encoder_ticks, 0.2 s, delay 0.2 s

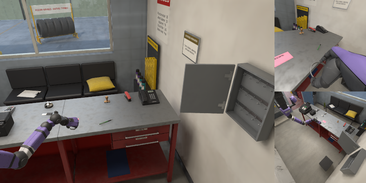R joints 30 32 77 21 -63 27, 594 -378 135, 41 11 -91, 33 -94 4, 31, tips 16 9 123, 15 78 123, 7 32 72, -8 28 66, -17 30 57. Torso joints 406. Base. Camera -723 -632 1123, 86 -17 -48, -20 -98 -1
2388,2416,2929,2284,1326,2352,31,16,9,123,15,78,123,7,32,72,-8,28,66,-17,30,57,406,0,0,2048

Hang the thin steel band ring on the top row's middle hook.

2407,2403,2974,2282,1299,2329,16,17,29,120,17,57,120,7,33,71,-8,28,64,-17,31,57,406,0,0,2048
